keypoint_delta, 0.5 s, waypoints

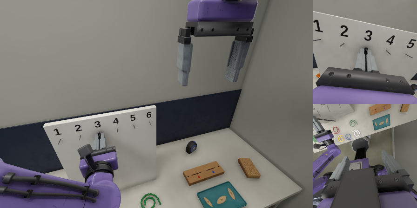R 102 93 274, 0 100 0, 98 0 20, 94. L -192 349 370, -31 0 95, 95 0 31, 7. Camera 713, 0 50 87, 100 0 0

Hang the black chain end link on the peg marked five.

R500500500 L511496481494499497507499501
